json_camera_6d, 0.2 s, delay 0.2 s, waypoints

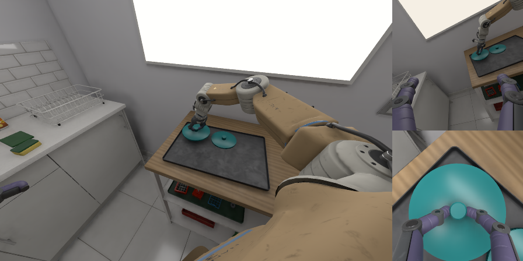R 1 -10 817, -15 47 87, 93 -23 29, 20, tips 0 -18 145, 0 19 146. L -322 45 188, 26 -34 90, 85 53 -5, 126, tips 0 75 146, 0 -74 147. Base. Head -38 39. Camera 1457, 0 -78 -63
{"right": {"position": [0.001, -0.010, 0.817], "rotation": [-0.333, -0.852, 0.403, 0.930, -0.229, 0.286], "gripper": 0.020, "thumb": [0.000, -0.018, 0.145], "index": [0.000, 0.019, 0.146]}, "left": {"position": [-0.322, 0.045, 0.188], "rotation": [0.462, -0.778, -0.426, 0.847, 0.529, -0.047], "gripper": 0.126, "thumb": [0.000, 0.075, 0.146], "index": [0.000, -0.074, 0.147]}, "base": [0.000, 0.000, 0.000], "head": [-0.671, 0.674]}

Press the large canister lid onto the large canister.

{"right": {"position": [0.061, -0.071, 0.781], "rotation": [-0.121, -0.886, 0.447, 0.991, -0.082, 0.106], "gripper": 0.005, "thumb": [0.000, 0.008, 0.132], "index": [0.000, -0.020, 0.123]}, "left": {"position": [-0.322, 0.045, 0.188], "rotation": [0.463, -0.777, -0.426, 0.847, 0.529, -0.046], "gripper": 0.126, "thumb": [0.000, 0.075, 0.146], "index": [0.000, -0.074, 0.147]}, "base": [0.000, 0.000, 0.000], "head": [-0.670, 0.674]}
